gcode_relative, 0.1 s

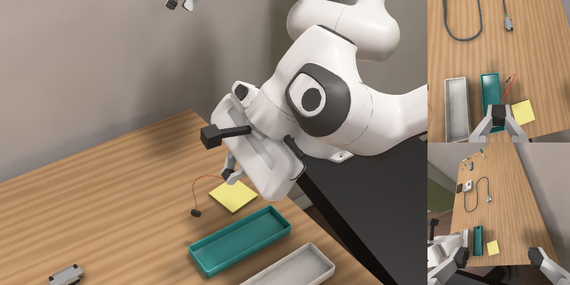R 436 -379 375, 69 30 -66, 6 -93 -37, 80. L 464 -79 198, 56 -5 -83, 6 -99 11, 0. Camera 715 443 756, -30 -70 -64, -92 39 0

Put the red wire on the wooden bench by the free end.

T2 G91 G1 X14.5 Y-5.8 Z0.1 A-1.0 B0.5 C1.6 S0.0
